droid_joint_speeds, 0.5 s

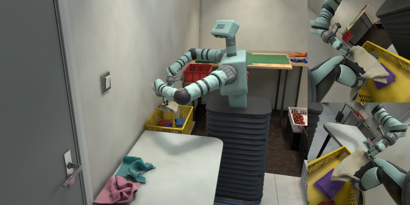R joints 86 48 -85 101 115 -45 -17, 448 -6 257, 0 4 -100, 0 100 4, 2, tips 13 27 105, 18 41 105, 4 43 104. L joints 60 62 -56 105 122 -68 -27, 449 141 258, 0 -4 -100, 0 100 -4, 4, tips 13 -26 106, 23 -42 105, 4 -45 105. Torso joints 242. Base. Camera -29 1929 997, 28 -89 -36, -96 -29 -3

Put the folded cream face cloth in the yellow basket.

[-0.09, -0.07, -0.03, -0.06, -0.11, 0.07, -0.03, 1.00, 0.000, 0.000, 0.000, 0.000, 0.000, 0.000, 0.000, 0.000, 0.000, -0.03, -0.01, 0.00, 0.00, -0.03, 0.02, -0.02, 1.00, 0.000, 0.000, 0.000, 0.000, 0.000, 0.000, 0.000, 0.000, 0.000, 0.000, 0.000, 0.000, 0.000]
